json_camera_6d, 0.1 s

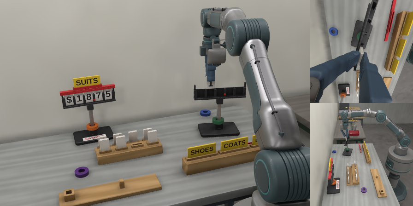R 234 -104 1435, 5 93 36, 5 36 -93, 6. Base. Camera 747, -4 -91 -40
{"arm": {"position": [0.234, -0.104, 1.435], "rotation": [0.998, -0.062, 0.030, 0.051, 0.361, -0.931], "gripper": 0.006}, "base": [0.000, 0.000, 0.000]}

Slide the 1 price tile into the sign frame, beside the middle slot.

{"arm": {"position": [0.234, -0.094, 1.440], "rotation": [0.998, -0.062, 0.030, 0.051, 0.362, -0.931], "gripper": 0.000}, "base": [0.000, 0.000, 0.000]}
